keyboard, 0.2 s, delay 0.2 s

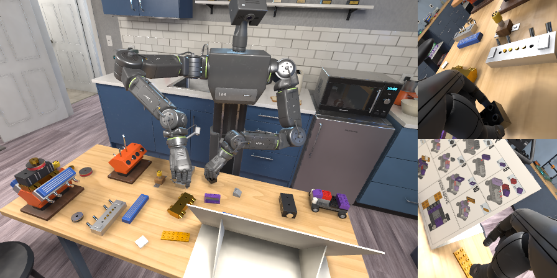R -58 467 511, 0 100 0, 31 0 -95, 18, tips 13 18 105, 13 60 105, 6 36 62, -9 34 55, -18 33 50. L 38 618 704, 0 100 0, 86 0 51, 16, tips 13 -18 104, 12 -58 105, 6 -37 56, -8 -34 51, -17 -33 46. Base. Camera 1508, 2 51 86, 100 -4 0

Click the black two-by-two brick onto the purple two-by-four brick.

L> d47 r10 s12 q4 x15 middle 0 -1 -1 ring 0 0 -1
